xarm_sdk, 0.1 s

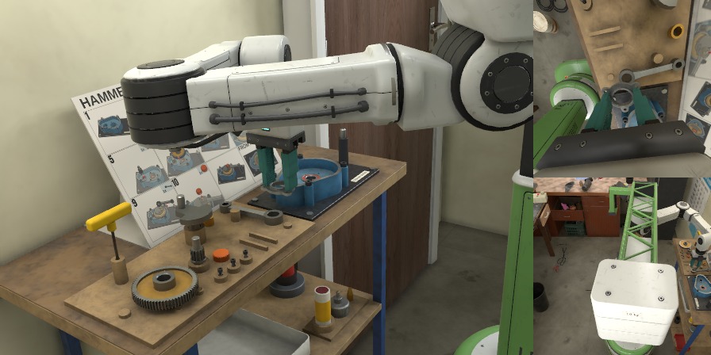R 258 -407 952, -4 1 -100, 11 -99 -1, 39. Base. Camera 983 283 1376, -65 -65 -38, -68 73 -7
arm.set_servo_cartesian([257.7, -407.0, 952.2, -179.4, 2.2, 6.6])
arm.set_gripper_position(349)
base.move(0.0, 0.0, 0.0)

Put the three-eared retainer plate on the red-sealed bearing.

arm.set_servo_cartesian([207.8, -425.0, 951.9, -180.1, 2.9, 6.5])
arm.set_gripper_position(195)
base.move(0.1, 0.0, 0.0)
